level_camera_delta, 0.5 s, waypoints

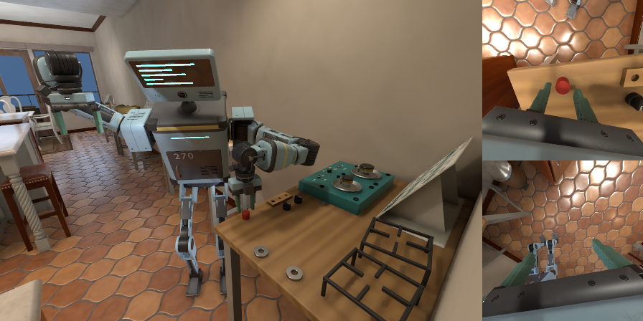R -549 147 724, 0 100 0, -100 0 -6, 110. L 6 447 689, 0 100 0, 94 0 34, 43. Base. Camera 1343, -1 35 94, 100 2 0

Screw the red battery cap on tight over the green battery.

R500500500 L501526500500501500500 B500500500
